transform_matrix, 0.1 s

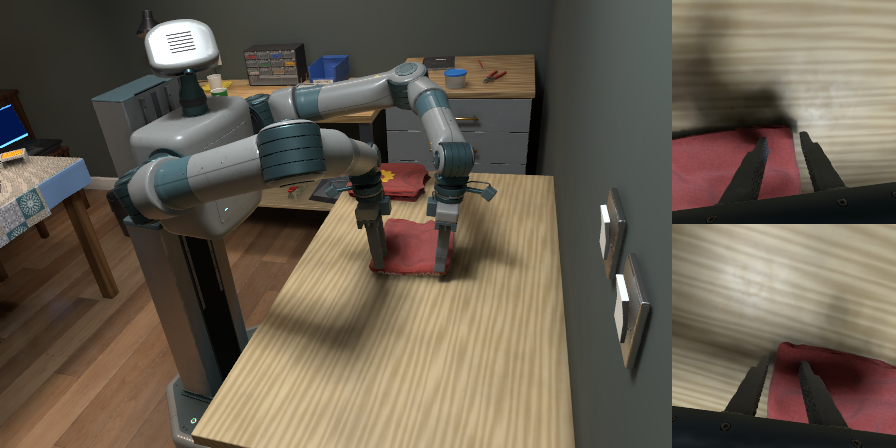R 499 13 845, 11 -2 -99, -18 98 -4, 44. L 640 39 845, -10 -6 -99, 19 -98 4, 46. Base. Camera 883 -962 1572, -39 77 -51, 91 39 -10
right matrix: -0.977 -0.183 0.110 0.499 -0.186 0.982 -0.016 0.013 -0.105 -0.037 -0.994 0.845; gripper: 0.044
left matrix: 0.977 0.187 -0.099 0.640 0.182 -0.982 -0.057 0.039 -0.107 0.038 -0.994 0.845; gripper: 0.046
base: 0.000 0.000 0.000

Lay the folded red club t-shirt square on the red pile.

right matrix: -0.977 -0.183 0.112 0.498 -0.187 0.982 -0.029 0.013 -0.105 -0.049 -0.993 0.832
left matrix: 0.978 0.187 -0.090 0.641 0.180 -0.981 -0.074 0.039 -0.102 0.056 -0.993 0.832
